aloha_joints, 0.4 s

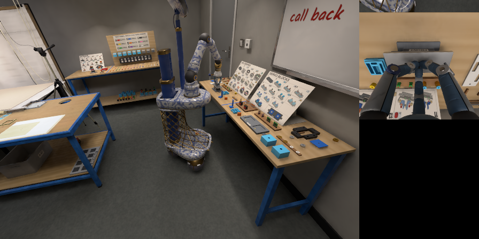R joints -60 30 1 110 1 39 -25, 273 380 788, -1 1 -100, 10 100 1, 1, tips 0 -9 146, 7 4 147, -7 4 146. Torso joints 430. Base. Camera 338 -1317 1392, -26 81 -53, 96 25 -9
[-1.042, 0.518, 0.010, 1.928, 0.017, 0.688, -0.434, 0.01, 0.000, -0.009, 0.146, 0.007, 0.004, 0.147, -0.007, 0.004, 0.146, 0.430, 0.000, 0.000, 0.000]

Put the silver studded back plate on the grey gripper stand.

[-1.041, 0.529, 0.011, 1.930, 0.016, 0.676, -0.435, 0.00, 0.000, 0.001, 0.141, -0.006, -0.003, 0.138, 0.005, -0.004, 0.138, 0.430, 0.000, 0.000, 0.000]
